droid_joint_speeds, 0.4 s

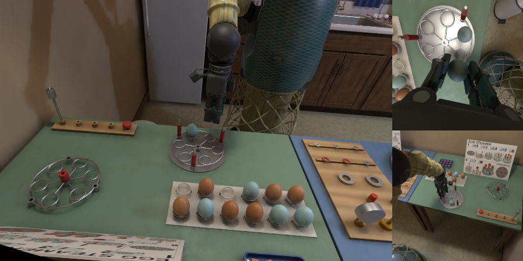R joints 146 7 16 111 -23 -40 111, 691 -129 132, 0 0 -100, -99 -12 0, 41. Torso joints 532. Base. Camera 1285 32 541, -73 -27 -62, -39 92 6

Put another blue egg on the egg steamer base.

[0.03, 0.00, -0.02, 0.04, 0.01, 0.02, 0.01, 0.65, 0.000, 0.000, 0.000, 0.000]
